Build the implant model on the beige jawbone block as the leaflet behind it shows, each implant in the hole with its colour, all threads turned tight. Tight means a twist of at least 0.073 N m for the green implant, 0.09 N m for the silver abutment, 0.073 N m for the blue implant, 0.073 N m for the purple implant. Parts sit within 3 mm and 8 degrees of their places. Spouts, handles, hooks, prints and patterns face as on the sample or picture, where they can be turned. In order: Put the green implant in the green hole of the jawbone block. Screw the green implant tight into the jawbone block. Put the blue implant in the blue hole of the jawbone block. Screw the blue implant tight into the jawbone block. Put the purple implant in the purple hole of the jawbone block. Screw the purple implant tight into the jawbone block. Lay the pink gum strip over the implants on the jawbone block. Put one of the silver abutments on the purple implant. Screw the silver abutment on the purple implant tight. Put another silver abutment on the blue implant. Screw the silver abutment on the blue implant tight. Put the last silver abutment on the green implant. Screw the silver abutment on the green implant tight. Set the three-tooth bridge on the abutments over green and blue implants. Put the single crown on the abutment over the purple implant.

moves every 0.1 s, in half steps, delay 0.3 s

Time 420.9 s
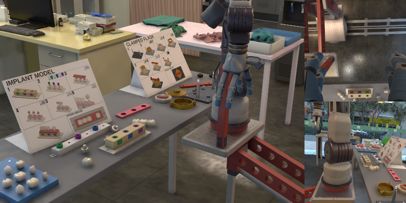C522 R565636596500600499440499420126t518426647i518574647m482574647r482426647e579553688

hold
R491502502t500504500i500496500m500496500r500504500
R481506505500496500500t500507500i500493500m500493500r500507500
R457512511500494500500t500510500i500490500m500490500r500510500
R433520515500490503500t500510500i500490500m500490500r500510500
R427522514500490503500t500509500i500490500m500490500r500510500
R456514509t500507500i500489500m500489500r500511500
R485504504t500505500i500489500m500489500r500511500
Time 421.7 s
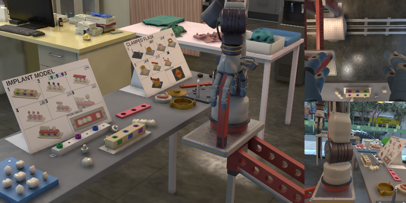C522 R559638598500600499443499418114t518435647i518565647m482565647r482435647e579553688

Rt500505500i500489500m500489500r500511500
R500500500500498500500t500506500i500489500m500489500r500511500
Rt500507500i500489500m500489500r500511500
Rt500508500i500489500m500489500r500511500
Rt500509500i500489500m500489500r500511500
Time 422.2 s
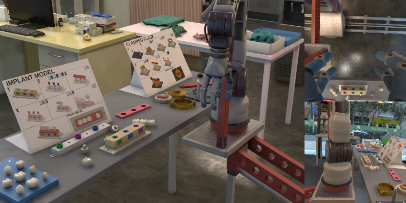C522 R551641600499600499446499416088t518445647i518549647m482549647r482451647e578553688

Rt500509500i500488500m500488500r500512500
Rt500509500i500488500m500488500r500512500
Rt500509500i500494500m500494500r500506500
Rt500509500i500495500m500495500r500505500
Rt500510500i500496500m500496500r500504500
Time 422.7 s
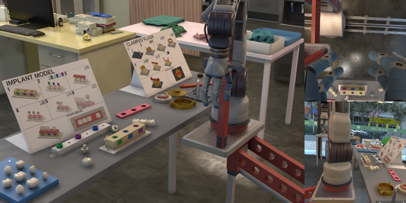C522 R551641600499600499447499416059t518458647i518533647m482533647r482467647e578553688

Rt500504499i500498499m500498499r500502499
Rt500506498i500490497m500490497r500510497
Rt500503500i500499500m500499500r500501500 B500499503
Rt500504500 B500494513
Rt500500501i500501501m500501501r500499501 B500486530
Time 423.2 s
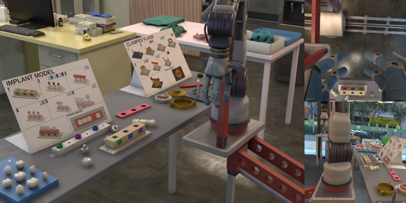C522 R551641600499600499446499416039t518470647i518526647m482526647r482474647e578553688

Rt500502500i500502500m500502500r500498500 B500478548
Ri500501500m500501500r500499500 B499472561
B498469567
B496469568
B495472564
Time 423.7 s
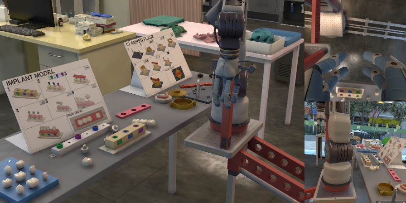C522 R561641596499600499455499411034t518474647i518524646m482524646r482476646e578553687

B495477554
B496484539
B497492520
hold
hold
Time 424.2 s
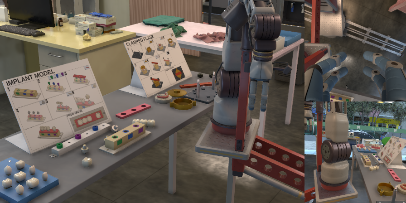C522 R586641591499600499476499403034t518475646i518524647m482524647r482476647e582553684

hold
hold
R500498500
R496486498
R489470496500498500500
R481448492500496500500
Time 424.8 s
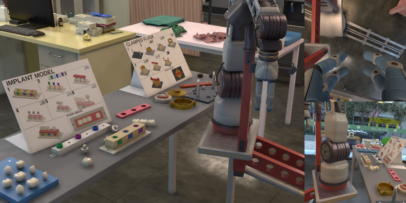C522 R588641591499600499478499402034t518475646i518524647m482524647r482476647e583553683

R470428491500496503500
R452422487500496503500
R432428488500494503500
R411446494501494502500
R399464501501494502500
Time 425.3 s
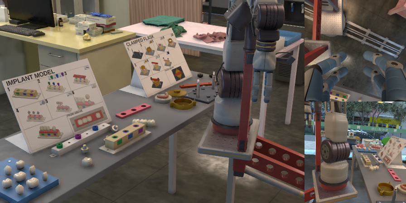C522 R584630590499600499480499402034t518475646i518524647m482524647r482476647e583553684

R389482509500494503500
R387492516500494503500
R386500524501494504500
R389506527501494504500
R391510533501494504500
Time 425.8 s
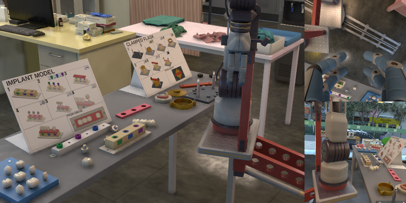C522 R561618589498600499485498401034t518475646i518524647m482524647r482476647e580553683

R392514537500494503500
R394520543500494503500
R398524548500494503500
R401528553501494504500
R404530556501494504500
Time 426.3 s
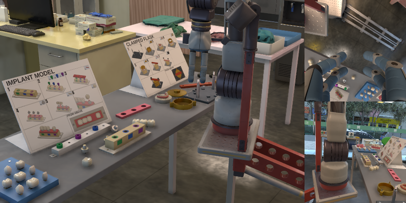C522 R532619597496600498491498400034t518475646i518524647m482524647r482476647e577553683

R405532557501494504500
R407536556500494503500
R406542549500494503500
R403546539501494504500
R402550527501494504500
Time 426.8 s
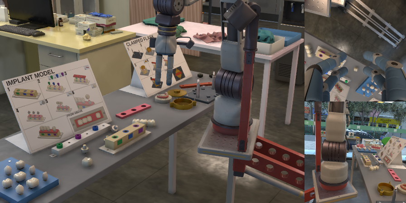C522 R505626611493600498497498400034t518475646i518524647m482524647r482476647e573554683

R402556519501494504500
R402560514501494504500
R400560513501494504500
R400560513500494503500
R402560512500494503500
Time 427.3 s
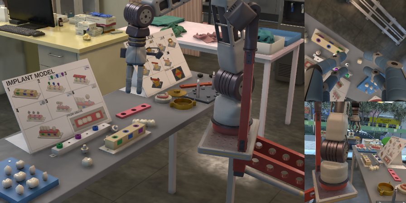C522 R480639621492600498502498400034t518475646i518524647m482524647r482476647e560556677

R400560513500494503500
R400562513501494504500
R400562513501494504500
R402560512501494504500
R400560513500494503500
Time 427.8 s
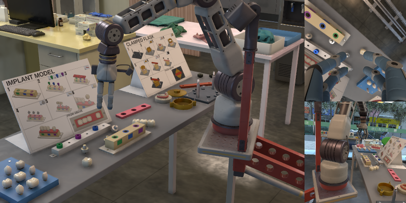C522 R454655625490599498508498400034t518475646i518524647m482524647r482476647e540565670

R402560512500494503500
R403562513500494503500
R410560513501494504500
R426562513
R445560508500498503500
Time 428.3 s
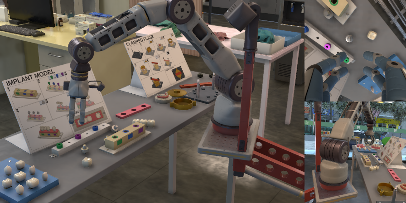C522 R428671629488599497514499401034t518475646i518524647m482524647r482476647e518579665

R465556507
R481550508
R491536505
R497524502
R498510501
